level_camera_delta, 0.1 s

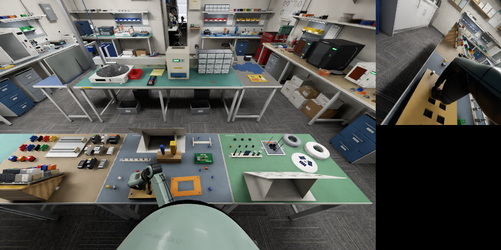R -318 873 289, -6 100 0, -100 -6 3, 4, tips 20 40 149, 22 72 150, 8 54 76, -13 51 67. Base. Head 0 45. Camera 933, 0 71 71, 100 0 0

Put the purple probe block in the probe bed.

R500500500500500500502t500497500i499503500m500499500r500500500 B500500500 E500500
